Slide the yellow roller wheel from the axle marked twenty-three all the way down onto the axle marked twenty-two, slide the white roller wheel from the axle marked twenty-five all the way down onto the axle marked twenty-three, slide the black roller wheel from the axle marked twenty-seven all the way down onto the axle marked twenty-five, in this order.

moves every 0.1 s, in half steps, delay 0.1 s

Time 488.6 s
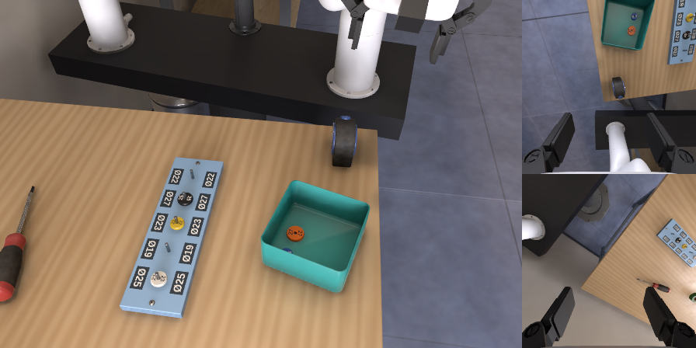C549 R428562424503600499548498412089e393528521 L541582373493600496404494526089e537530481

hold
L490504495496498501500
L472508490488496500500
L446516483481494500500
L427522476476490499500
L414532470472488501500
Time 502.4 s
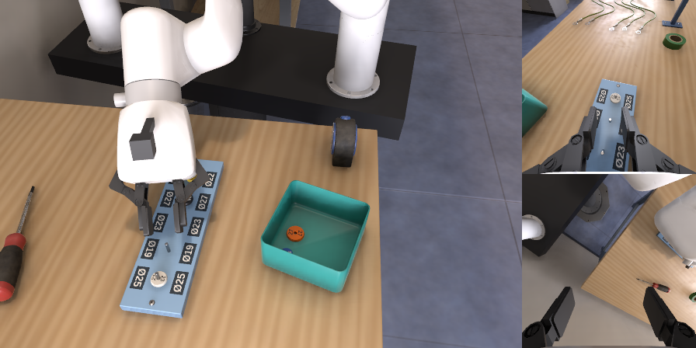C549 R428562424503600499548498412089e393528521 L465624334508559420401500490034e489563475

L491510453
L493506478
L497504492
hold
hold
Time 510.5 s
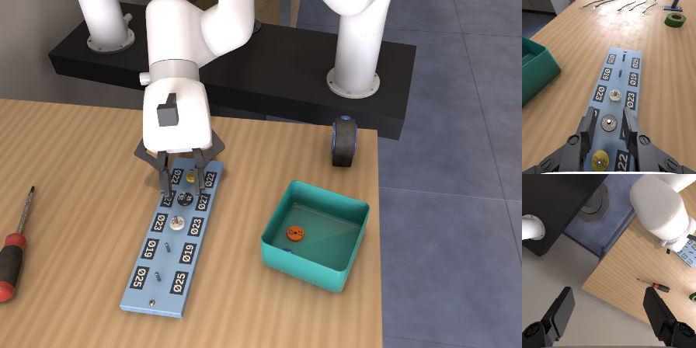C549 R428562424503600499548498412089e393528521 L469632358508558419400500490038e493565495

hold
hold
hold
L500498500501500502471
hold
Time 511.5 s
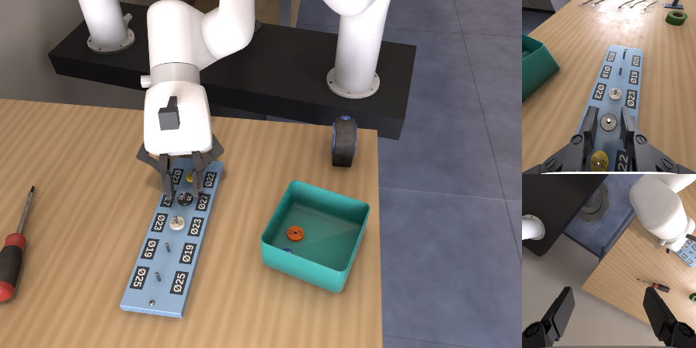C549 R428562424503600499548498412089e393528521 L469633358508559419400500490026e493564495

hold
hold
hold
L501502497500500500510
L501502497500500500507
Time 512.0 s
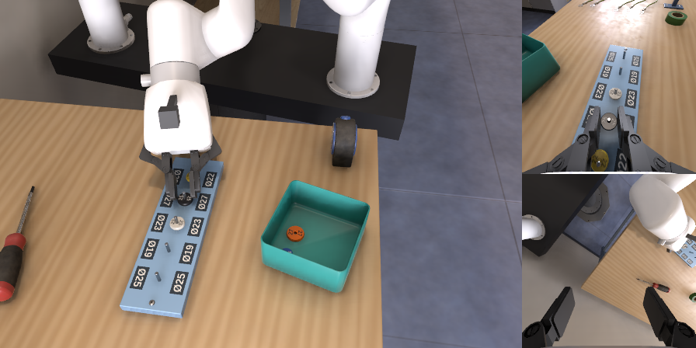C549 R428562424503600499548498412089e393528521 L469632358508559419400500490023e493564495

hold
hold
hold
L499502498
L499502498499500498479
hold
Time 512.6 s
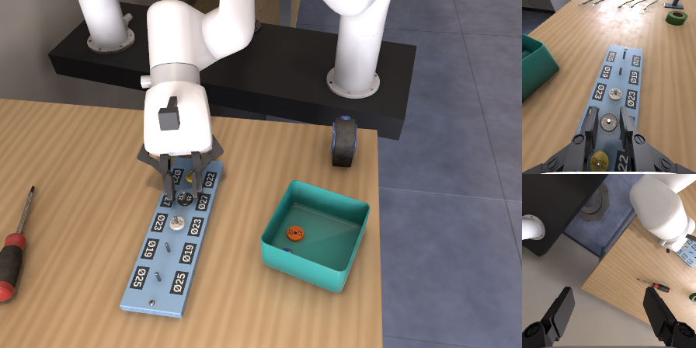C549 R428562424503600499548498412089e393528521 L469633358508559419400500490028e493564494

L500500500500500500500
hold
hold
hold
L500494500
L500486500
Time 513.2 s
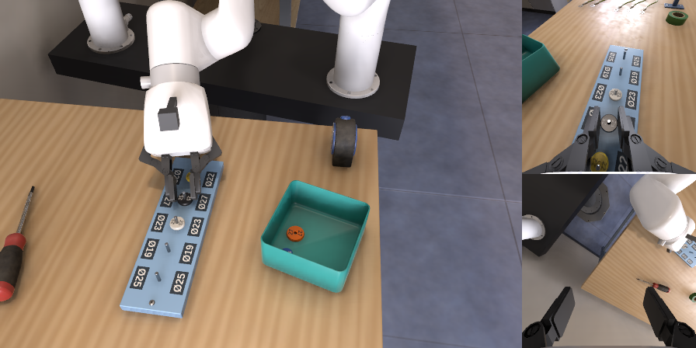C549 R428562424503600499548498412089e393528521 L469633358508559419400500490024e493565495

L500474500
L500468500
L500466500
L499468498
L496476483
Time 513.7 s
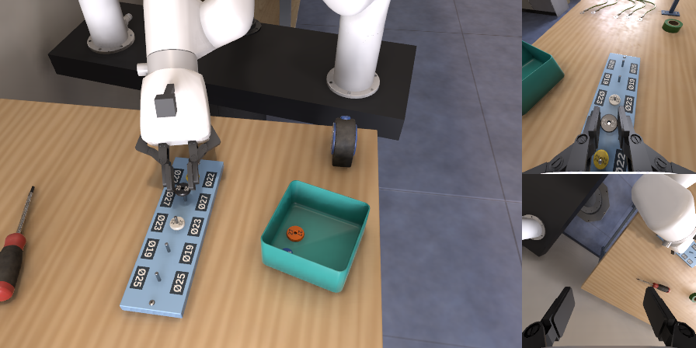C549 R428562424503600499548498412089e393528521 L469626357508559419400500490024e495562496

L494482466
L494490439
L490496423
L486502413
L487504411
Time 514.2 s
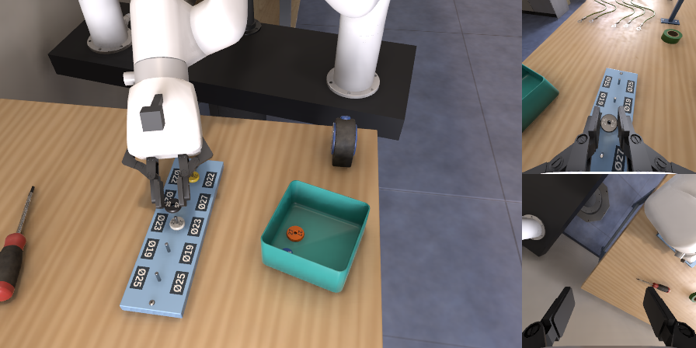C549 R428562424503600499548498412089e393528521 L467623342509559419401500490024e491562483

L487506411
L489510414
L491512434
L493514459
L494516480
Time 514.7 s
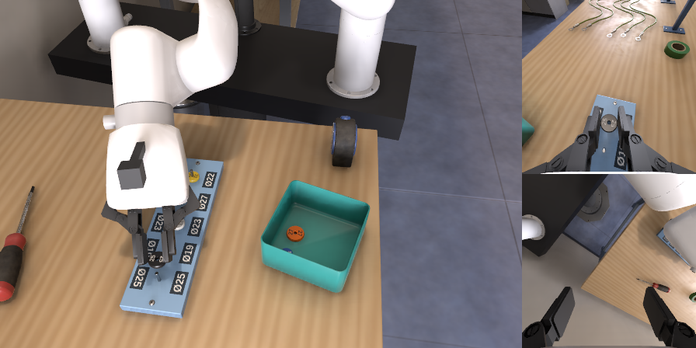C549 R428562424503600499548498412089e393528521 L464625325508559420401500490024e487565467

L498518494
hold
hold
hold
L502500499
hold
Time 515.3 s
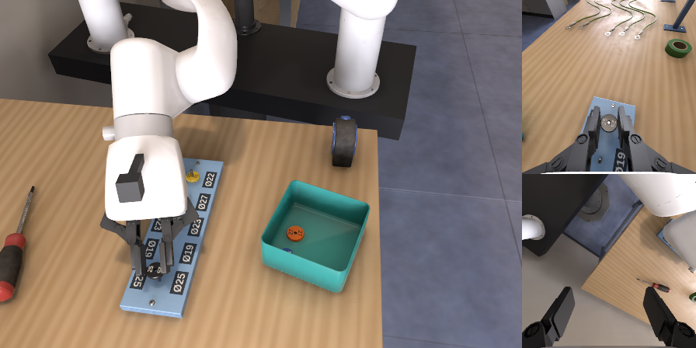C549 R428562424503600499548498412089e393528521 L464627324508559419400500490024e487566464

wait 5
L500502500
L500506500
L500510500
L500510500
L500512500
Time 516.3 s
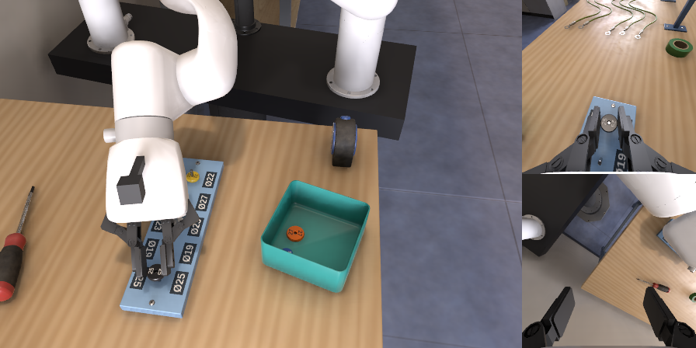C549 R428562424503600499548498412089e393528521 L464629323508558419400500490024e486567464

L500512500
L500514500
L500512500
L500512500
L500510500
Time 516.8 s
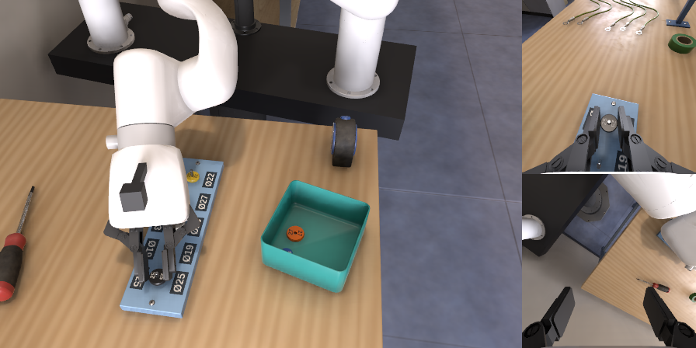C549 R428562424503600499548498412089e393528521 L464632323508558419400500490024e486568463

L500506500
hold
hold
L500500500500500500513
hold
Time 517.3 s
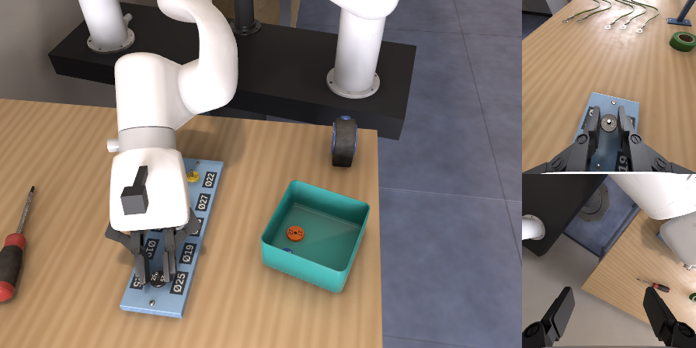C549 R428562424503600499548498412089e393528521 L464633323508558419400500490024e486569463

hold
hold
L500500500
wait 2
L500490500
L500478500
L500464500
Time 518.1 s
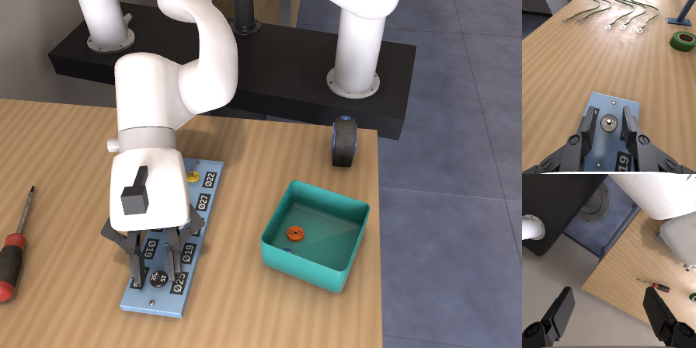C549 R428562424503600499548498412089e393528521 L464633323508559419400500490037e486569463

L500460500500500500540
L501452502500500500540
L502442506500500500540
L502432518500500500540
L506430527502500499525
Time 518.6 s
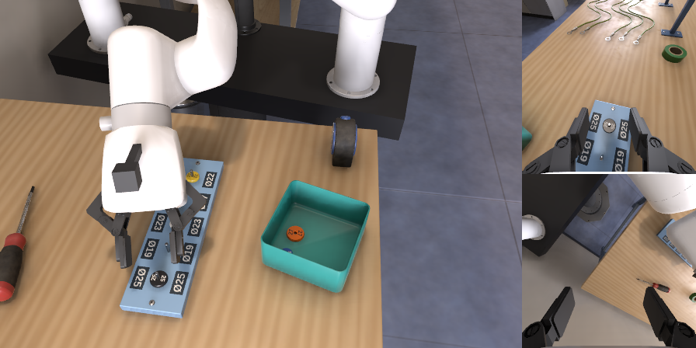C549 R428562424503600499548498412089e393528521 L464620324508558419400500490074e489562467

L509428539
L512436544
L510454544
L506468532
L505486518
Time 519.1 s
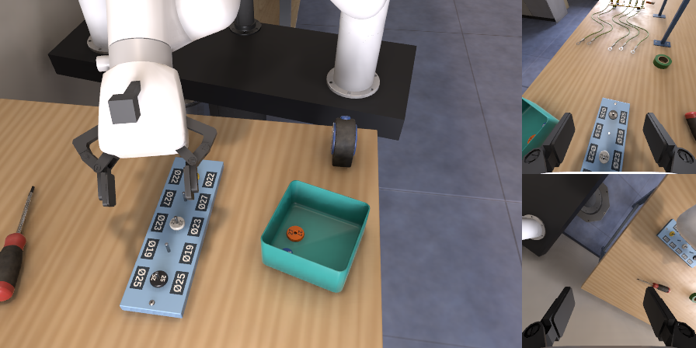C549 R428562424503600499548498412089e393528521 L466605333507559419400500491089e494556477

hold
hold
hold
hold
hold
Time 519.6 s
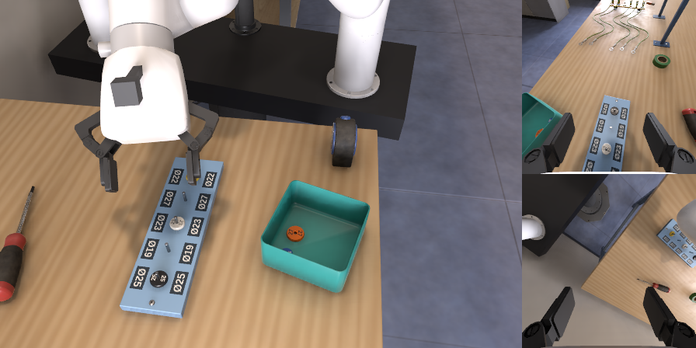C549 R428562424503600499548498412089e393528521 L467603336508559419400500490089e495555479

hold
L500500500
hold
hold
hold
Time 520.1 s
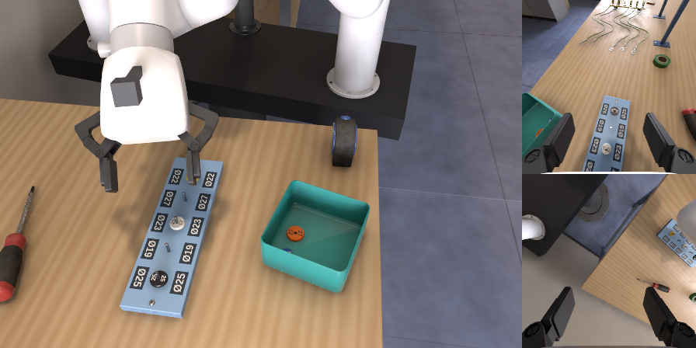C549 R428562424503600499548498412089e393528521 L467603335508559419400500490089e495555479

done
